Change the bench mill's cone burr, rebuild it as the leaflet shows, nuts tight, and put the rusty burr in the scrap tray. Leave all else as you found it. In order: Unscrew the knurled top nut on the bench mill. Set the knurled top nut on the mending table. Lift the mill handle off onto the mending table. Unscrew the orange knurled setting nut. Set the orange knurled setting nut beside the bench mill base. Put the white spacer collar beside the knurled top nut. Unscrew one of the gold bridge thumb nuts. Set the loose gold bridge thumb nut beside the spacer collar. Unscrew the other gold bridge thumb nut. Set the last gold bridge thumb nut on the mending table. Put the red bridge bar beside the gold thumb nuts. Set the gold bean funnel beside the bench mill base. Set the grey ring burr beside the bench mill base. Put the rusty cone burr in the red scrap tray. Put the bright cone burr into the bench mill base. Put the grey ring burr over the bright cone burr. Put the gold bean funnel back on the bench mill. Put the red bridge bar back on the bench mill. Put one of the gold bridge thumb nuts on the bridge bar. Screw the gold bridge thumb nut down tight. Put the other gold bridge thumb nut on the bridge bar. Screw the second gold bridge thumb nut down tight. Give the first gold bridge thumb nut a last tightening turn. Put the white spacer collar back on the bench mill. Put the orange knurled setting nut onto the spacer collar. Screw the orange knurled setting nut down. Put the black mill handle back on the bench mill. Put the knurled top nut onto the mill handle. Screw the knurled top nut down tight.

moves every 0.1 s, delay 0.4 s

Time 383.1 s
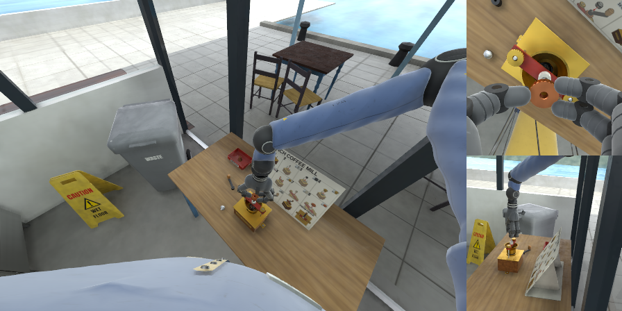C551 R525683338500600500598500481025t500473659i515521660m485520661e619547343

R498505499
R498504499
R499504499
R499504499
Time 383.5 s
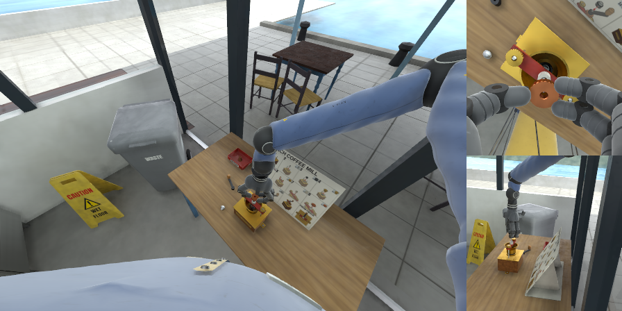C551 R525684338500600500598500481025t500473659i515521660m485520661e619547342

R499504499
R499504499
R499504499
R498505500
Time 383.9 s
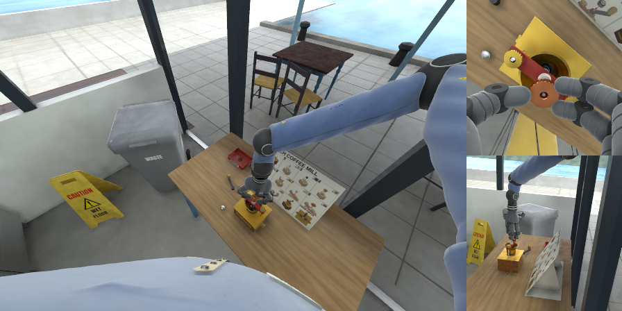C551 R525686338500600500598500481025t500473659i515521660m485520661e619549343

R498504500
R499504499
R499504499
R499505499
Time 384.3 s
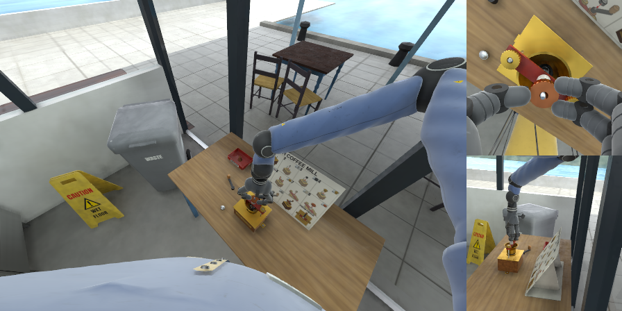C551 R525688337500600499598500481025t500473659i515521660m485520661e619551343

R498504499
R499503499
R499501499
R499501499
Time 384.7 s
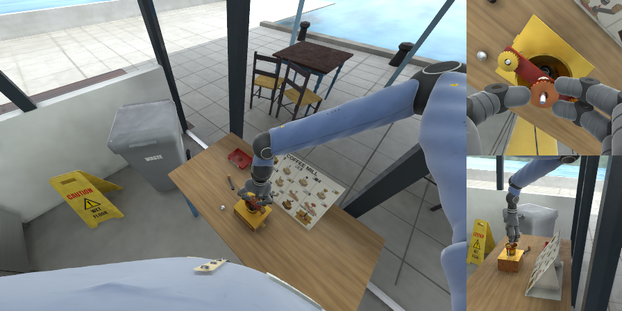C551 R525691337500600500598500481025t500473659i515521660m485520661e619553343

hold
hold
R499501499500520500500e504504498
R499501499500540500500
R499500499500550500500
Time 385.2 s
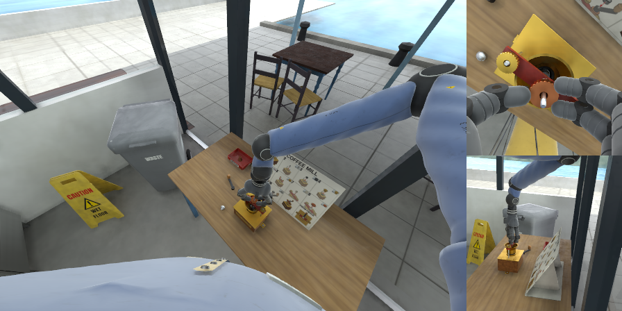C551 R525692338500600500598500481025t500473659i515520660m485520660e619555343

R499500499499551499500
R499500499499551499500e505513496
R498500500500550500500
R499500500500550500500e507512495
